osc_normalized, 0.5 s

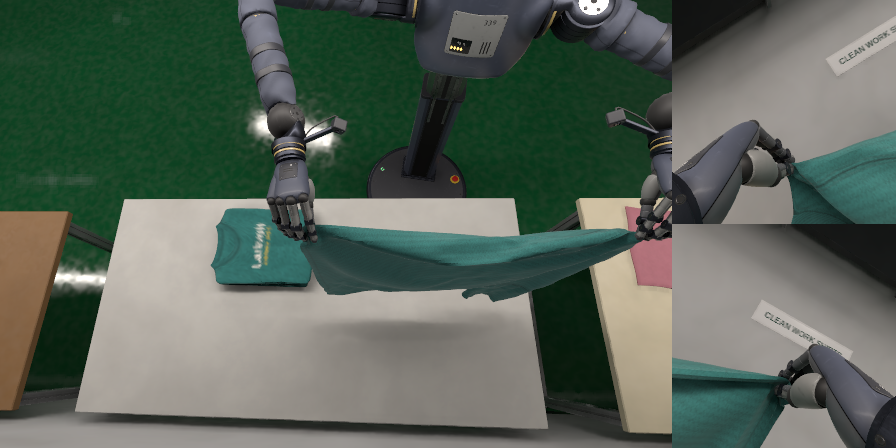R 710 -274 1451, 69 32 -66, 66 10 74, 0, tips 16 45 125, 21 56 127, 3 48 126, -13 47 122, -28 48 109. L 605 308 1450, 72 -8 -68, -69 -6 -72, 0, tips 15 -41 125, 23 -52 126, 7 -50 126, -12 -47 122, -27 -49 109. Base. Camera 909 -145 2107, -32 -12 -94, -19 98 -6

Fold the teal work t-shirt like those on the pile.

[0.154, 0.028, 0.288, 0.008, -0.104, -0.017, 1.00, 0.000, 0.000, 0.000, 0.000, 0.000, 0.000, 0.000, 0.000, 0.000, 0.000, 0.000, 0.000, 0.000, 0.000, 0.000, 0.156, 0.029, 0.290, -0.026, -0.094, -0.038, 1.00, 0.000, 0.000, 0.000, 0.000, 0.000, 0.000, 0.000, 0.000, 0.000, 0.000, 0.000, 0.000, 0.000, 0.000, 0.000, 0.000, 0.000, 0.000]
